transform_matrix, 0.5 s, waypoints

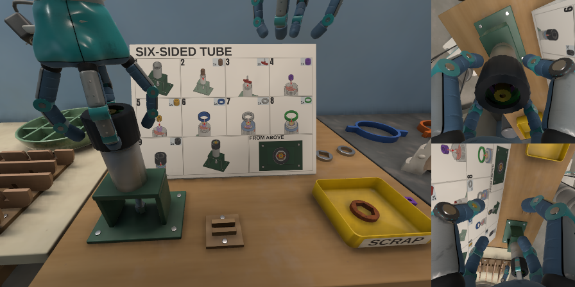R 439 -220 293, -1 0 -100, -66 75 1, 63, tips 0 -38 123, 38 0 123, 0 38 123, -38 0 123. L 400 45 186, 0 0 -100, 99 16 0, 66, tips 0 40 123, 40 0 123, 0 -40 123, -40 0 123. Base. Head -16 32. Camera 163 -25 290, 81 -23 -53, -28 -96 0
right matrix: -0.753 -0.658 -0.008 0.439 -0.658 0.753 0.001 -0.220 0.005 0.006 -1.000 0.293; gripper: 0.063; thumb: 0.000 -0.038 0.123; index: 0.038 0.000 0.123; middle: 0.000 0.038 0.123; ring: -0.038 0.000 0.123
left matrix: -0.159 0.987 -0.005 0.400 0.987 0.159 0.000 0.045 0.001 -0.005 -1.000 0.186; gripper: 0.066; thumb: 0.000 0.040 0.123; index: 0.040 0.000 0.123; middle: 0.000 -0.040 0.123; ring: -0.040 0.000 0.123
base: 0.000 0.000 0.000
head: -0.281 0.563

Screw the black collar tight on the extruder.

right gripper: 0.062; middle: 0.000 0.038 0.124
left matrix: -0.599 0.801 -0.001 0.400 0.801 0.599 0.003 0.045 0.003 0.001 -1.000 0.186; gripper: 0.052; thumb: 0.000 0.033 0.123; index: 0.034 0.000 0.124; middle: 0.000 -0.031 0.123; ring: -0.032 0.000 0.123
base: 0.000 0.000 -0.001
